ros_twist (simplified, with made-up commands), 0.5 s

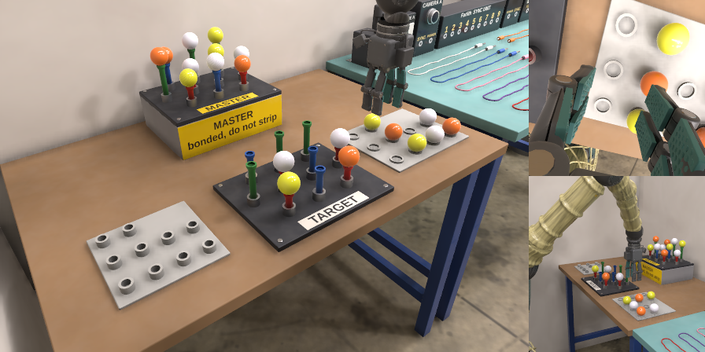R 602 -356 121, 1 1 -100, -29 -96 -1, 54. Camera 257 476 514, 54 -63 -56, -78 -63 -4

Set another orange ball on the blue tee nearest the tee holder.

twist: {linear: {x: -0.025, y: -0.098, z: -0.082}, angular: {x: 0.00, y: 0.00, z: 0.00}}
gripper: {position: 0.054}
